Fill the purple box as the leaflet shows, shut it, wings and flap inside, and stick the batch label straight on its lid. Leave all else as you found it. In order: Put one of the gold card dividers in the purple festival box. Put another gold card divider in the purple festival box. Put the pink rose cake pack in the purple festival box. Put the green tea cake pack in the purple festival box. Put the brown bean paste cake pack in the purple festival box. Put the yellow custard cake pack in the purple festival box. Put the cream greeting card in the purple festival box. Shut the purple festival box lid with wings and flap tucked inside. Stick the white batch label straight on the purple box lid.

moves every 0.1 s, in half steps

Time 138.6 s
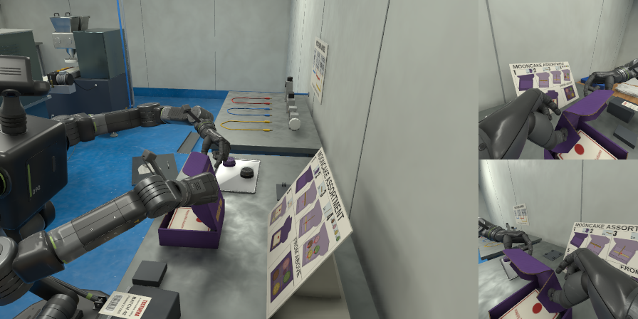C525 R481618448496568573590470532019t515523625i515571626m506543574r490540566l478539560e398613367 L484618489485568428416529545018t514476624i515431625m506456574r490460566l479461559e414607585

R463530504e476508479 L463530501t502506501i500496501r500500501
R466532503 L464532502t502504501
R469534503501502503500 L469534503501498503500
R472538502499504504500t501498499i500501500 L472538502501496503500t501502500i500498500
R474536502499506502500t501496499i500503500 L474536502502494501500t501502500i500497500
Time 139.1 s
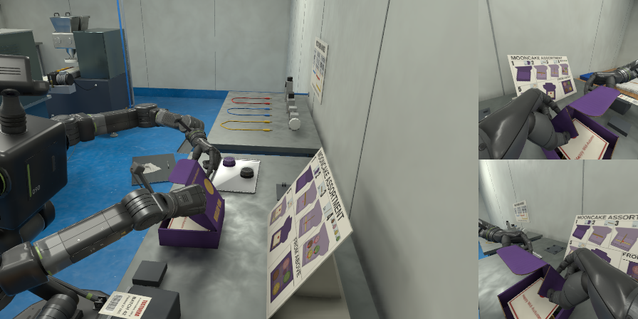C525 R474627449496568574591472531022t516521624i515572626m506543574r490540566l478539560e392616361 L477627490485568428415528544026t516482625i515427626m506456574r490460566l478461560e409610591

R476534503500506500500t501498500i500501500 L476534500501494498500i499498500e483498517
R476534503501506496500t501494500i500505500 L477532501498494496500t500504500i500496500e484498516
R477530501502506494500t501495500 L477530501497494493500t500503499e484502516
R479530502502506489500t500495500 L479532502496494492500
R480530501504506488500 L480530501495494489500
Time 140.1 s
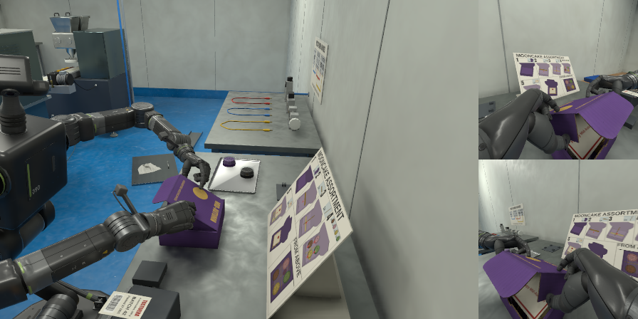C525 R468639449508565575590462523031t515514624i515577625m506543574r490540566l478539560e383620356 L470638490497565424415538536031t514486624i515423625m506456574r490460566l478461560e403611597

hold
Rt501510499i501491499m500500497r500500497l501501497 Lt501491499i501509499m500500497r500500497l501500497
Rt500508499i500492499m500500497r500500497l501500497 Lm500500497r500500497
Rt500507499i500493499m500500497r500500497 Lt501493499i501507499m500500497r500500497l500500498
R500500500t500505499i500495499m500500497r500500497l500500498 L500500500t501495500i500505500m500500497r500500497l500500498
Ri500496500m500500497r500501498 Lm500500497r500499498
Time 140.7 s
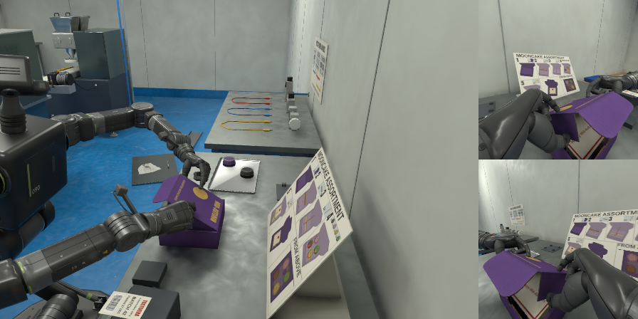C525 R468639450508565575590462523030t514515624i515577625m506544568r490540561l479539555e383620356 L470638490497565424415538536031t515485624i515423625m506456568r490460561l479461555e403611597

Rt501504500m500500499l500501499 Lt500496500i500504500m500500499l500499499
Rt501505500r500501500l500501500 Li500503500r500499500
Lt500497500i500502500m500500502r500500502l500500501
Rm500500501 Lm500500503
Rt501504500i500497500r500500501 L503500499502502501500t501493499i500506499l500500502
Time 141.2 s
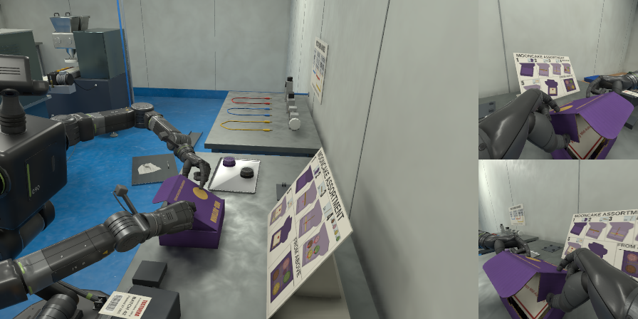C525 R468639449508565575590462523031t514514625i515577625m506544568r490541560l479540555e383621356 L471639490497565424415538536031t514486625i515423626m506456569r490459561l478460556e403612597

Ri500498500m500500502l500499501 L506502499501506498500t501490499i500509499m500500499r500499499l500499499
Rr500500502 L508504498502512497500t501491499m500500497r500500497l501499498
Rt502503500m500500502l500499502 L513508499502518494500t501493499i500507499r500500497
Rt502504500 L517512497502524494500t501497500i500504500m500500497r499499498l500500498
Ri500497500 L518514498500524493500t501499500i500501500m500500499l500500499
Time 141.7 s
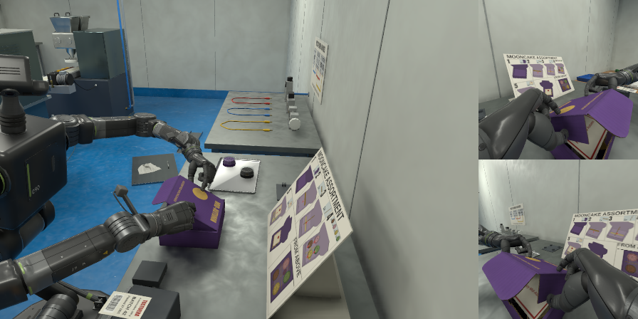C525 R468639449508565575590462523031t513513625i515577626m506543570r490541562l478539557e383621356 L474640490489567426422541548020t515477624i516429625m506456566r490458558l478459553e405621594

Ri500498500 L514514497498520492500t501501500r500500501l500500501
R498494499t502503500i499500500m500500502r500500502l501500501 L509514497497512491500t500503500i500498500m500500504
R499494497t502502500i499502500m500500504l501500502 L505514496495504489500t500505500i500495500m500500506r500503504l500500503
R500492493t502501500i499503500m500500504 L501516498494498488500m500500507r500501506l500500503
R499490487498502499500i500503500r500500502l500500502 L498514499494496491500t500504501i499497500m500500505l500500503
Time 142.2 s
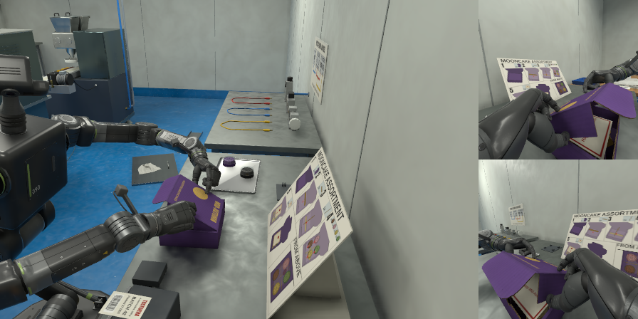C525 R468638448508565575590462523033t513513625i515579626m506543574r490541564l479539558e383621356 L477643490491564424429549550028t515482624i516422625m506456573r490460564l478459557e406630590

R498486479496502499500t502502500i500501500 L498510499497498493500i499499500
R489476473491504496500t501501500i500495500r500499502 L498506499498498496500t500502501r500500502l500500501
R476468469486506493500 Lt499503500i500501500r500500501l500501501
R458456473477504487500i500494500
R437450486469500481500i500494500 Lt497504500i500502500
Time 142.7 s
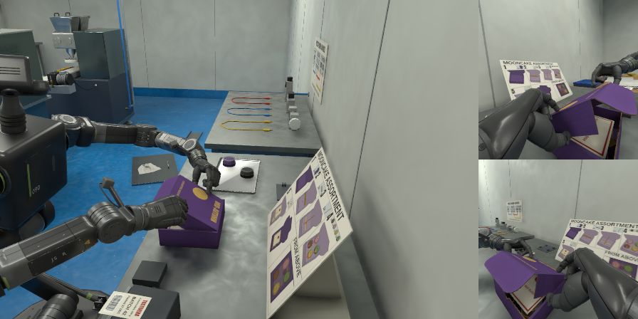C525 R463631442515573566588459525029t515514625i515574626m506543574r491540566l479539560e377615352 L477643490493564423430552549028t517482624i515421625m506456574r490460566l478460559e405632590

R424446504465498476500t501504499i501495499r500500499 Ll501501501
R419450519467498477500t501510499i501492499m500500497r500500497l500500498e468464483 Lt496504500i500502500
R427462539475500480500t500504500i500498500m500501500r499500500l501500500e492474497 Li500502500
R440474563484504484500t500504500m500500501l500500501 Li500503500
R454486580494504488500t499500500l500500501 L498504496
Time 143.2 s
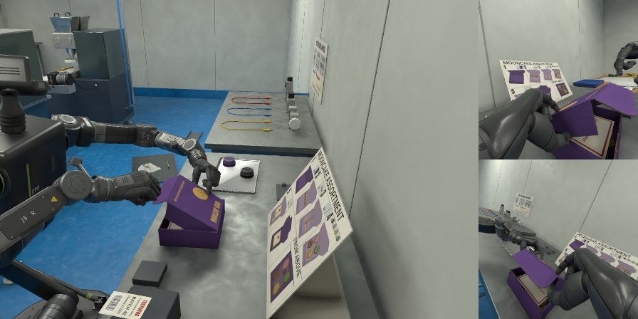C525 R446622450530582549580451534020t515521624i515569626m506544574r490540566l479539560e373607349 L477643490493564423430552549029t516483624i515422625m506456574r490460566l479461559e406632590

R464498587500504493500t500504499i500496499m500499500r500501500 Lt496504501
R476506588503504495500t500501500i500501500m499500500
R487512586503504495500t500502500i500498500m500501500 Lt495504500
R495518581502504497500t500505500i500495499m500501498r500500498l500500498e580522560 Lt495504500
R499522575t501507499i501492498m500500497r500500497l501500497e572522562
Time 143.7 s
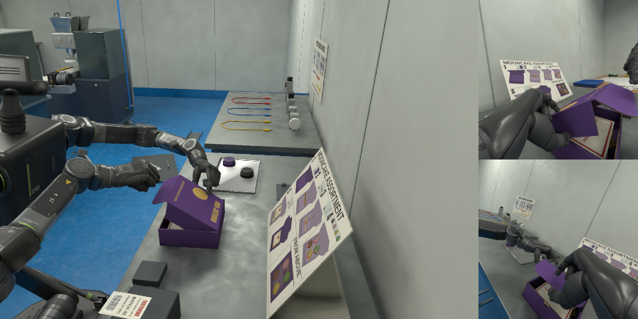C525 R442625471534580549579447530014t515525624i515565625m506544573r490541565l478539559e391613361 L477643490493563423429551549029t516483624i515423625m506456574r490460566l479461559e406632590

R500520563501502498500t500500501i500503500m500500501r500500501l501500500e559522555
R500514546503502499500m500500502r500500502e541520543 Lt494504500i501502500
R499506526l500500502 Lt494505500
hold
hold
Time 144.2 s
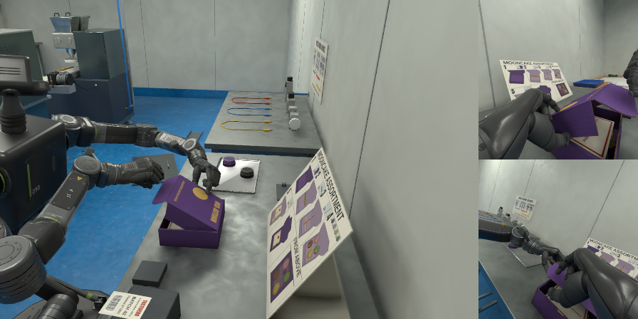C525 R442628480535579550580447529017t515524625i516569625m506544574r490541566l479539559e401616370 L477643490493563423429551549029t516483624i515423625m506456574r490460566l479461559e406632590

Lt493505500i500503500
hold
Rt500500499
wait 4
R499502497
R499506497 Lt493505500
R501514498499502497500
R503520499501508496500 Li500502499
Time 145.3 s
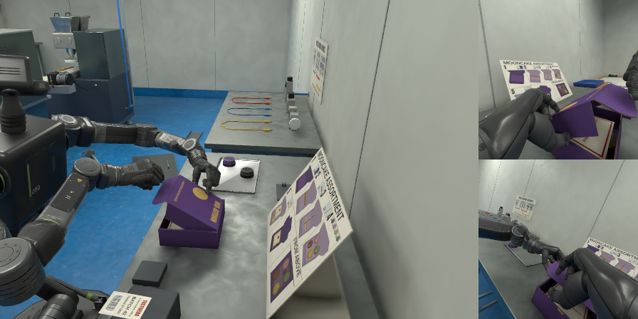C525 R443629479536579549579446529017t515524624i516569625m506544574r490541566l479539560e400617370 L477643490493563423429551549028t515483625i515423626m506456574r490460566l479461559e406632590

R505528503502518494500 Lt493506499
R508530506502526489500
R513528506503534485500
R514524507501538484500i499500500e532546563
R517520507501538484500e532538566 Lt493505500i501501500
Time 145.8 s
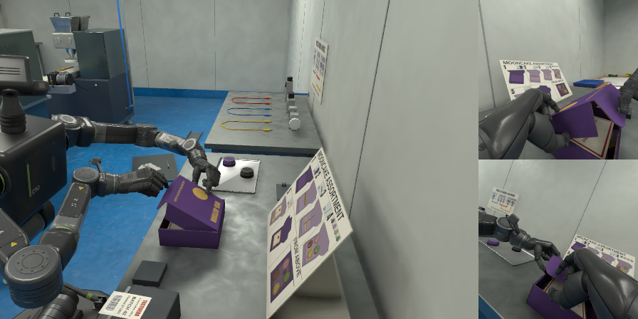C525 R446636480554574540578438509017t515524624i516569625m506544574r490541566l479539560e405629380 L477643490493563423429551549029t515484624i515424625m506456574r490460566l479461559e406632590

R520516506502534487500
R520510502501524491500 Li501501501
R519506501501514496500i499502501 Lt496501501i500499501
R513508499 L496508495505502503500t499499500i500502500
R507516497 L493510495510502510500t500494499i500507499m500500498r500500498l500500498
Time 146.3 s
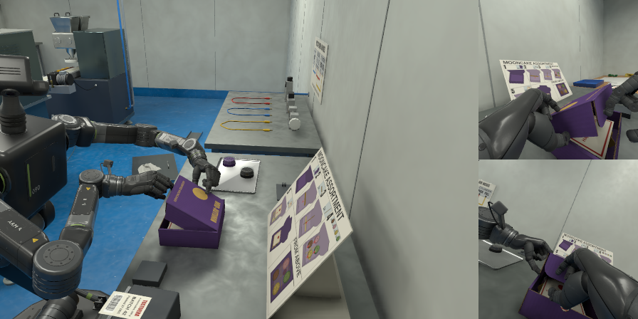C525 R451639481565570530574433495016t515524624i515568625m506544574r490541566l479539560e409634390 L477643490492564423429550549027t516482624i516422626m506456574r490460566l479461559e406631590

R497524498 L492510494513502516500m500500497r500500497
R489530498i500503500 L492510494517502521500t500495499i500508499m500500497l501500497e516458499
R484530499e493514500 L492510494517502524500m500500497r500500497e518454495
R481528499i500505500 L491510496519500525500m500500497r500500497l501499498e518456491
R481522499i499505501 L491510496517500524500m500500497r500500497l500500498
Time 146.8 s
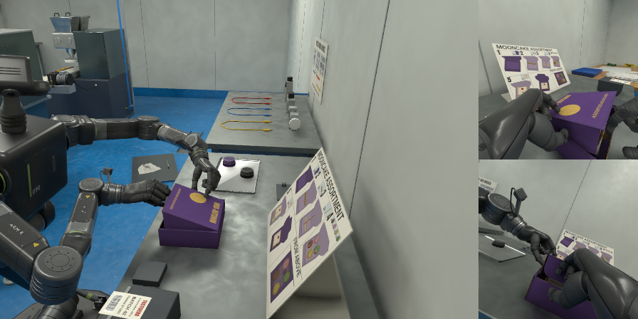C525 R449646481565570530574433495016t515524624i515567625m506544574r490541566l479539560e407638389 L475645490480570432422531555022t515477623i516424625m506456570r490460562l479461556e410622589

R483518500i499505501 L492510494517500521500m500500497l500499498
R486510500i499505501 L493508495515500517500t501497500i500509499m500500497r500499498
R488506499 L493508495513500516500t501496500i500510499m500500497r500499498l500499498
R493502500 L492508497509500511500m500500497r500499498
L493506495507500507500t501496500i500510499m500499498r499499498l500499498
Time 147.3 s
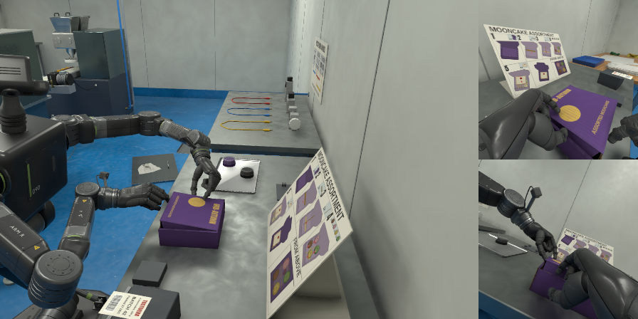C525 R446650481565570530574433495017t515524624i515570626m506544574r490541566l479539560e406641390 L475646490471573439419515557018t514475623i516427625m506456565r490459559l479460553e412617587

L493506495t501497500i500507499
R498498499 Lt501499500r499499499
Lt502500500i500504499m500500502r500499500l500500501
Lt502501501i500503500m500501503r500500502l500501502
Ri500502500 Lt501502501m500501504r500501503l500501503
R497496493i500498499 Li499502500m500501504r500501504l501501503
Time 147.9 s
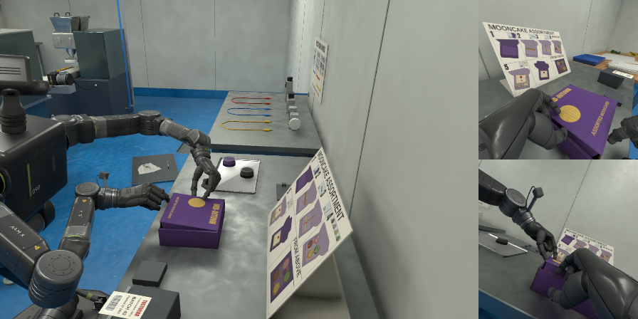C525 R445650482565570530574433495018t515524624i515570626m506544574r490541566l479539560e406641390 L475646490470574439419514557016t514474624i516428625m506456567r490459559l478460554e413616587

R494492484501500503500t500504500i501493499m500500499r500500499l500500499 Lt501503501i499501500m500500503l501501503
R493484471500500507500t500508499i501489498m500500497r500500497l501500497 Lm500500503r500500503
R493476461500500510500 Ll500500502
R494470462502500508500t500499501i500502501m500500501r500500501l500500501e493470464 L493506495t501504501i499500500m500500502
R501466474501500506500t500497501i499505501l500500502e500468476 Lt501507501i499497500m500500502r500500502l500500502
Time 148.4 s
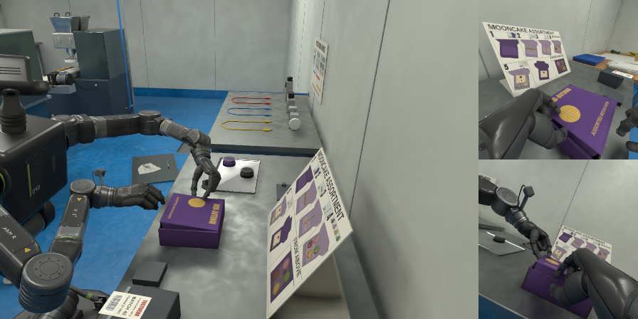C525 R444646475561573530578437495007t515531623i516561624m506544572r490540564l479539557e404637383 L475646490470574440419513557016t514474624i515428626m506457571r490459563l478460557e413616586

R510468485i499505501 L493504495t501511501i499494500m500500502
R519476494m500500501r500500501 L495502497t501512501i500493500m500500502
R525490495 L495496497t500511500i500493500m500500502r500501501l500500501
R524502497 L496486499t499510500
R518512498 L496470502t499505500i500499500
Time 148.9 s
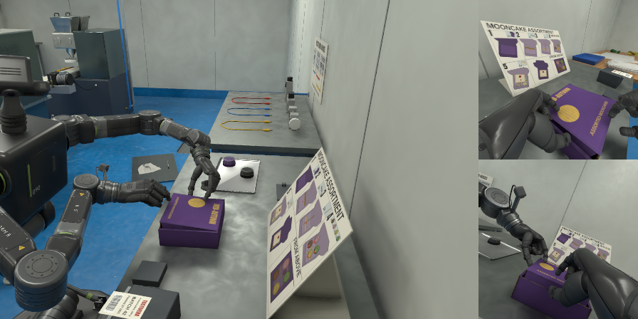C525 R449642473560574530579438495012t515528624i515566625m506544574r490540566l479539559e405633381 L474645490469574440419512557033t515486624i515420626m506457574r490460566l478461559e413616587

R508520498 L498456506t499500500
R500526500 L498456506t500498500
R498528499 L499466504
R497528501e494510498 L499480502
R497526498
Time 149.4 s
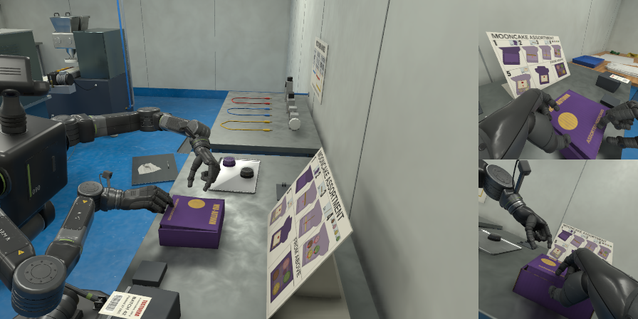C525 R450648473560574530578438495012t515528624i515566625m506544574r490540566l479539559e403637381 L474637491469574440419513557033t515486624i515420626m506457574r490460566l478461559e412612587

R497522498
R498516499
R498510499
Ri500499500
hold
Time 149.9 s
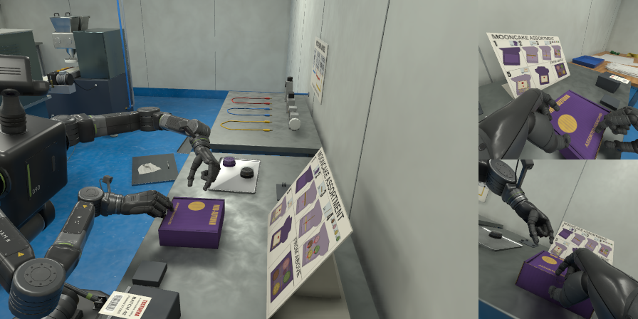C525 R450652473560574531578438495013t515528624i515568625m506544574r490540566l479539559e402638380 L474637491469574440419513557033t515486624i515420626m506457574r490460566l478461559e412612587

hold
R498492499i500498500
R496480499499500502500
R494460498501502506500i500498500
R492444497503508509500t500503500i500497500e521470512
R496438492506516519500i500497499e529464522
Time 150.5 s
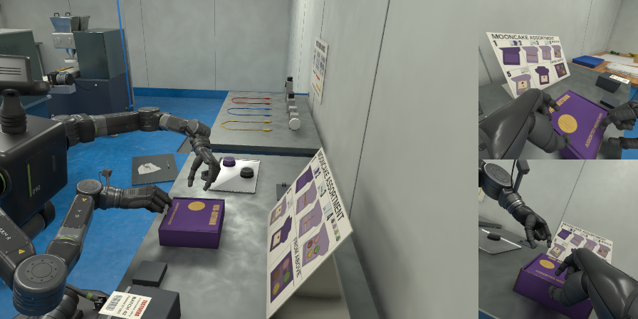C525 R449645473558576530580441492011t515528624i515565626m506544574r490540566l479539559e404635382 L474637491469574440419513557033t515486624i515420626m506457574r490460566l478461559e412612587

R500442486511522530500t501507498i501492498m500500498r500500498l500500498e531464526
R503446478514522539500t499500500i500499500m499500500r500500501l500500501
R500446471518520544500t500503499i500497499m500500499r500500499l501500500
R496444463520514545500t500505499i500495499m500500497r500500497l500501498
R490446454521506546500t500499500i500501500m500500501r500500501l500500501
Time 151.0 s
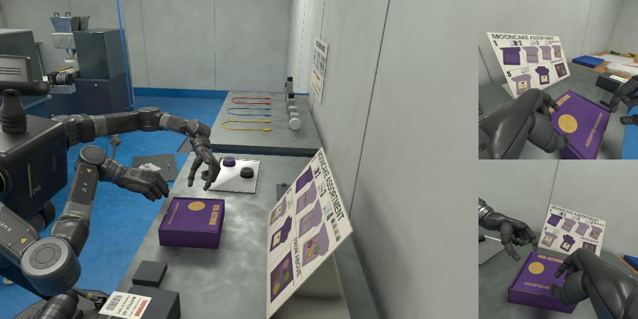C525 R449632467536587532592472472003t515534623i516559624m506544572r490540565l479539558e409627385 L474637491469574440419513557033t515486624i515420626m506457574r490460566l478461559e412612587

R485448444524494546500t500501500i500499500m500500501r500500501l500499500
R482450431529486542500t499496501i499504501m500500502r500500502l500500501
R477456416533476530500t500498501m500500501l500500501
R474458404535468519500
R471468397533464501500
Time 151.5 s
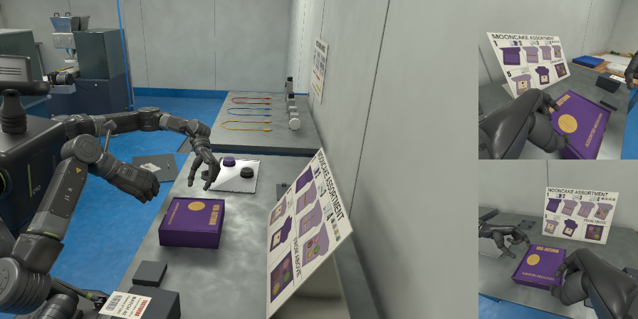C525 R444620450503583556598508484006t515531624i515561625m506544574r490540566l478539560e396628368 L474637491469574440419513557033t515486624i515420626m506457574r490460566l478461559e412612587

R471476395529464486500
R474488397519468472500
R478496402509474462500e360512435
R480508406499480456500e361502448
R484514411490488454500e364488457
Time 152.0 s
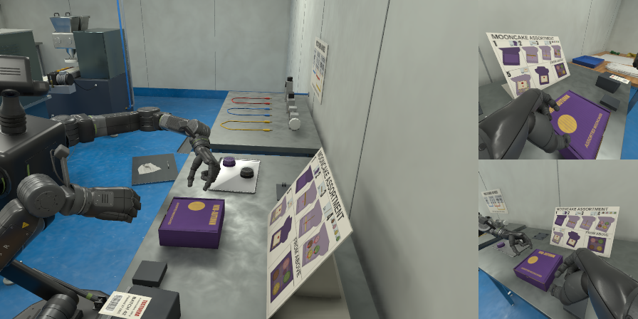C525 R438617425505573568598484509006t515531624i515562625m506544574r490540566l478539560e362633349 L474637491469574440419513557033t515486624i515420626m506457574r490460566l478461559e412612587

R486518422485492455500e392506481
R488520433482496459500e427548508
R487526435482500459500e444588529
R484534428480506455500e441608547
R481538421478512451500e435614562
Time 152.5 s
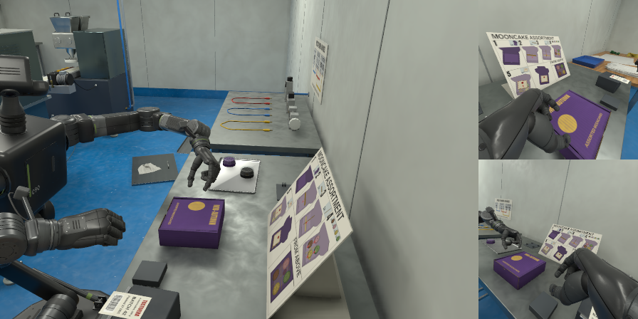C525 R436623406533575557585451516006t515531624i515562625m506544574r490540566l478539560e341646351 L474637491469574440419512557033t515486624i515420626m506457574r490460566l478461559e412612587

R478542422478518451500
R475546424479526454500
R473546430481532458500
R472546435480534462500
R475546441481536465500
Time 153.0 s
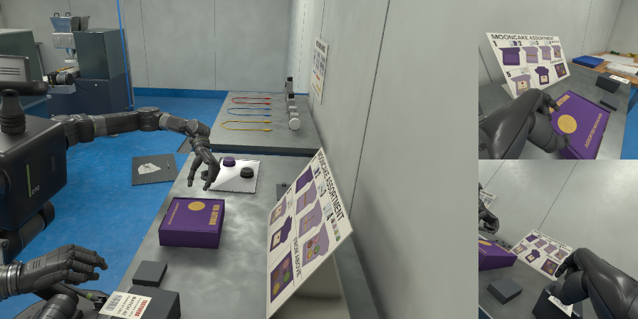C525 R431634386571563532563423511006t515531624i515562625m506544574r490540566l478539560e323671374 L474637491469574440419513557033t515486624i515420626m506457574r490460566l478461559e413612587

R481546450483532471500
R493544468488524482500
R502540482492514490500
R508530496
R507520500
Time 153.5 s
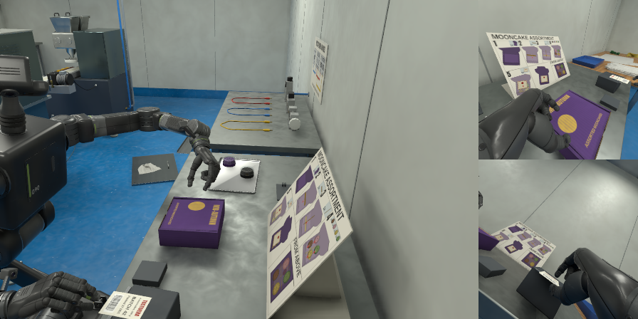C525 R431644377584553513553415508006t515531624i515562625m506544574r490540566l478539560e317680391 L474637491469574440419513557033t515486624i515420626m506457574r490460566l478461559e413612587

hold
hold
hold
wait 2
R499496502
hold
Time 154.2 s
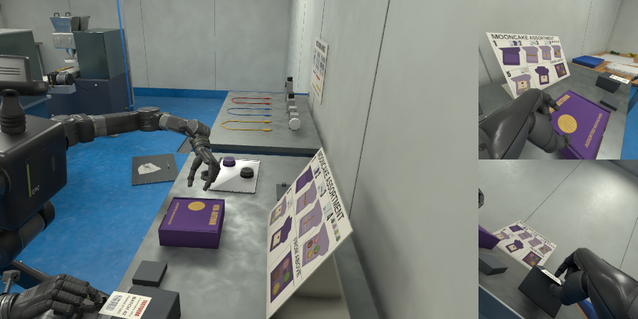C525 R431645377584553513553415508006t515531624i515562625m506544574r490540566l478539560e317680391 L474637491469574440419513557033t515486624i515420626m506457574r490460566l478461559e413612587

hold
hold
R503498502
R508498503
R517498504
R524500504
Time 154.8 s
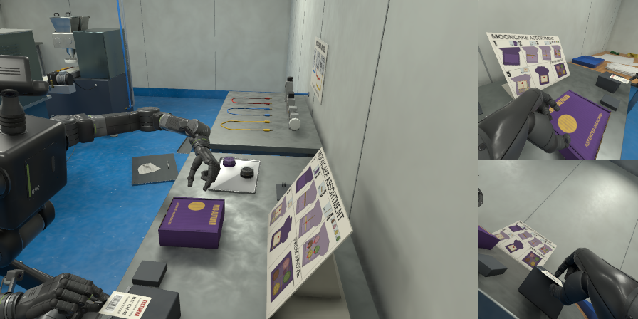C525 R434645378584553513553415508006t515531624i515562625m506544574r490540566l478539560e319680390 L474637491469574440419513557033t515486624i515420626m506457574r490460566l478461559e413612587

R528500505
R528500505
R521500505
R513498502
hold
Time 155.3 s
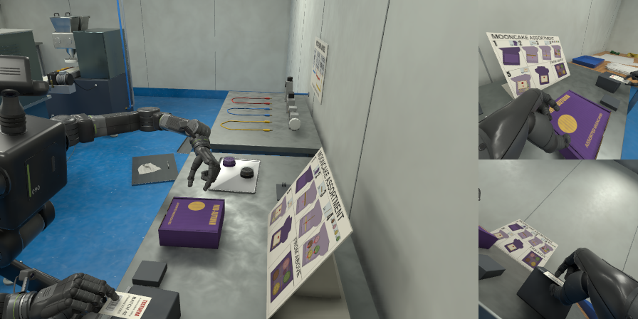C525 R439646379584553513553415508006t515531624i515562625m506544574r490540566l478539560e324681389 L474637491469574440419512557033t515486624i515420626m506457574r490460566l478461559e413612587

hold
hold
Rt500505500i500497500
R499498502
Rt500505500i500497500
Rt500504500i501497500
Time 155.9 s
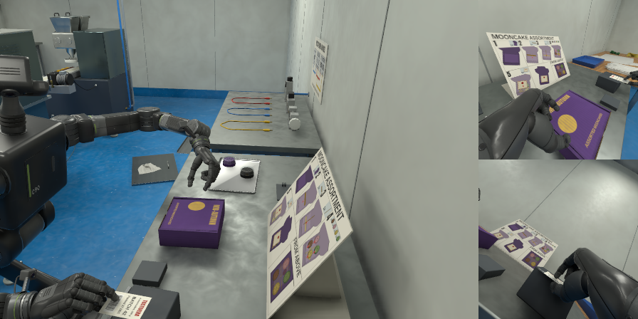C525 R440646379584553513553415508000t515536624i516559625m506544574r490540566l478539560e325681389 L474637491469574440419513557033t515486624i515420626m506457574r490460566l478461559e413612587

Rt500504500i501497500
Rt500504500i501497500
Rt500504500i500497500
Rt500504500
Rt500503499i500497499m500500499l501500499
